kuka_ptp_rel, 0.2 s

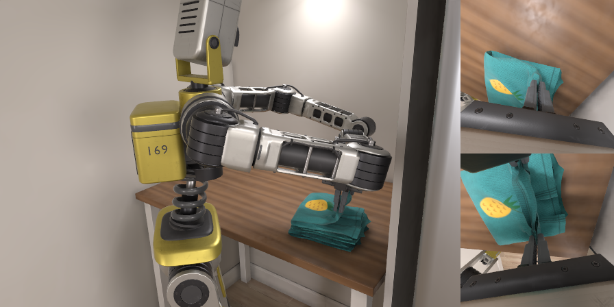R joints 75 9 -92 82 -97 80 -161, 415 43 920, -9 11 -99, 80 -58 -14, 4. L joints 82 26 -99 74 89 -84 -77, 494 146 921, -12 6 -99, 80 -58 -14, 5. Torso joints 483. Base. Camera 11 -893 1424, 10 95 -31, 99 -12 -6

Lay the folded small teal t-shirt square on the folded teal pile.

R: PTP_REL {A1 -0.50, A2 -0.12, A3 -0.34, A4 -1.04, A5 -0.27, A6 -0.57, A7 -0.84}
R: GRIP(0.0)
L: PTP_REL {A1 -0.65, A2 -0.82, A3 -0.15, A4 -1.30, A5 -0.65, A6 0.75, A7 -0.28}
L: GRIP(0.0)
